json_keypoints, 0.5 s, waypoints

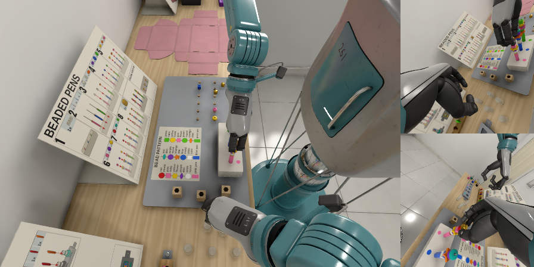R 360 96 174, 0 -1 -100, 18 98 -1, 17, tips 15 31 124, 24 63 125, 7 63 125. L 393 311 212, 0 -1 -100, -86 51 0, 13, tips 17 -27 106, 17 -66 107, 6 -44 74. Base. Camera 438 398 660, 2 -55 -84, -100 -3 -1
{"right": {"points": [360.0, 97.9, 293.8, 357.0, 78.1, 174.0, 363.6, 114.8, 173.5], "thumb": [14.6, 30.9, 124.0], "index": [24.3, 63.2, 125.3], "middle": [6.8, 63.1, 125.3]}, "left": {"points": [393.4, 311.8, 331.7, 379.0, 319.4, 211.7, 407.1, 303.0, 211.8], "thumb": [17.1, -27.4, 105.8], "index": [17.4, -66.3, 107.4], "middle": [6.3, -43.6, 74.0]}, "base": [0.0, 0.0, 0.000]}

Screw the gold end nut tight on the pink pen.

{"right": {"points": [361.0, 97.6, 295.0, 373.4, 81.9, 175.1, 350.2, 112.3, 174.9], "thumb": [15.6, 29.8, 124.0], "index": [24.3, 63.3, 125.3], "middle": [6.8, 62.9, 125.2]}, "left": {"points": [393.3, 311.9, 331.9, 378.8, 319.6, 211.9, 407.3, 302.9, 211.9], "thumb": [16.8, -27.5, 105.7], "index": [17.4, -66.2, 107.3], "middle": [6.3, -43.8, 73.5]}}
